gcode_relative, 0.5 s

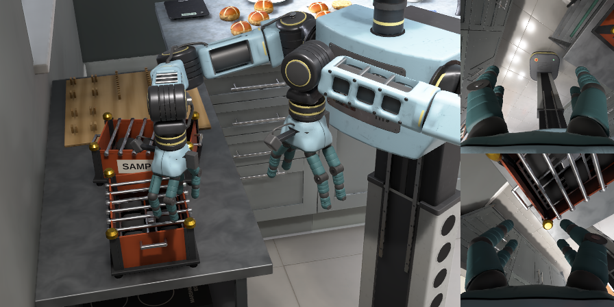R 504 -139 180, 0 0 -100, -91 -40 0, 70, tips 19 -43 131, 19 42 132, -19 42 131, -19 -42 131. L 396 110 297, 0 0 -100, 0 -100 0, 112, tips 19 66 131, 19 -66 131, -19 -66 131, -19 66 131. Base. Camera 1124 804 960, -54 -67 -51, -76 65 -4

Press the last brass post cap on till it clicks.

T1 G91 G1 X67.9 Y-35.7 Z37.0 A-0.2 B0.1 C15.6 S70.1
T1 M100 (thumb) 0.0 1.6 0.2
T2 G91 G1 X0.4 Y-0.3 Z-0.1
